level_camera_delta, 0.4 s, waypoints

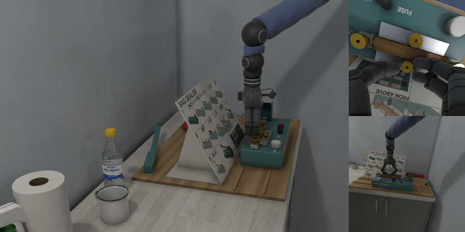R 267 562 1461, 1 100 0, -11 0 -99, 24, tips 0 -25 160, 15 21 160, -15 22 160. Base. Camera 657, -1 32 95, 100 3 0

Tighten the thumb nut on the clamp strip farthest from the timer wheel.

R501500501500500500489t500506498i500495500m500495500
